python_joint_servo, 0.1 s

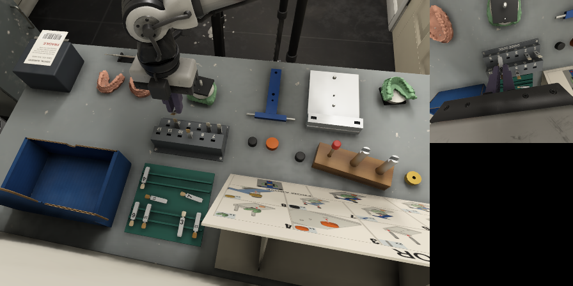R joints -25 104 92 106 82 82 112, 689 -235 98, 8 -2 -100, 21 98 -1, 8. Torso joints 647. Base. Camera 1018 -112 609, -42 -7 -90, 2 100 -9
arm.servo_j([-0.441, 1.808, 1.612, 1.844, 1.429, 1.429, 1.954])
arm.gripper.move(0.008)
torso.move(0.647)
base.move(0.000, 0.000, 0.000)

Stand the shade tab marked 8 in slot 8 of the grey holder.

arm.servo_j([-0.525, 1.850, 1.603, 1.970, 1.574, 1.345, 1.883])
arm.gripper.move(0.000)
